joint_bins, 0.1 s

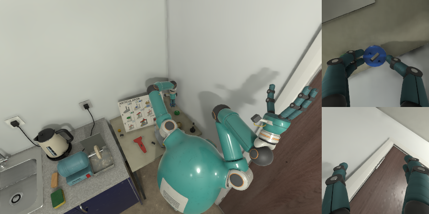R joints 159 -10 42 132 -32 -109 -12, 128 -207 1682, 63 14 77, -56 -61 56, 126, tips 0 -75 146, 12 74 147, -12 74 147. L joints 105 87 -121 76 -63 62 40, 469 536 899, 0 0 -100, 77 64 0, 48, tips 0 32 145, 12 -33 146, -12 -33 146. Torso joints 468. Base. Camera -437 -181 2045, 50 49 -72, 66 -75 -5

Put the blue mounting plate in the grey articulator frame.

128 128 128 128 128 128 128 255 128 128 128 128 128 128 128 128 128 147 133 117 148 122 130 144 68 128 128 128 128 128 128 128 128 128 128 128 128 128
